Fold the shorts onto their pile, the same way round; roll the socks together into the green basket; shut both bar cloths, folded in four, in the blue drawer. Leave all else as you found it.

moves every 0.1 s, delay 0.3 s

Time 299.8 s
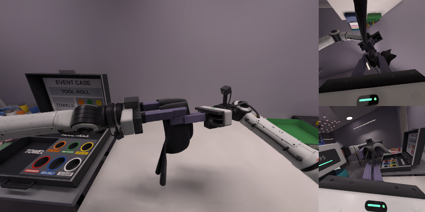C530 R507553319403500477479542588004e603568267 L517542323597500522478502597040e379541285 E512530

R501504499487500497500
R501505499486500496500e504494499
R501505499485500496500
R501505498485500496500
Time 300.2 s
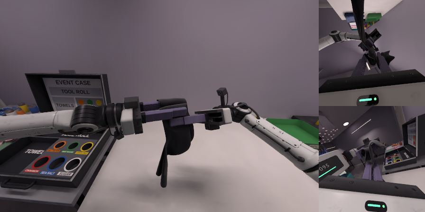C530 R507554318403500477482562577004e605567267 L517542323597500522478502597040e379541285 E512530

R501507498485500497500
R502508498485500497500
R502508498485500496500
R502507498485500496500
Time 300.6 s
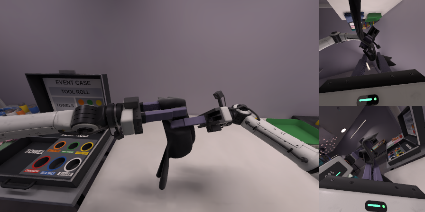C530 R507557318403500477485576563004e606565266 L517542323597500522478502597040e379541285 E512530

R503507498484500496500
R503507498484500496500
R504506499484500496500
R504505499484500496500
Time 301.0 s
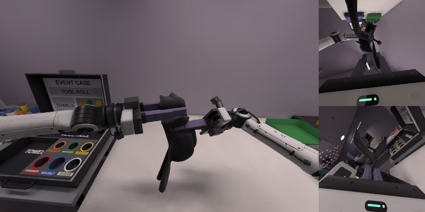C530 R508560317403500477490589544004e607565265 L517542323597500522478502597040e379541285 E512530

R505503499484500496500
R506501499485500497500
R509500500488500497500
R512498500491500498500
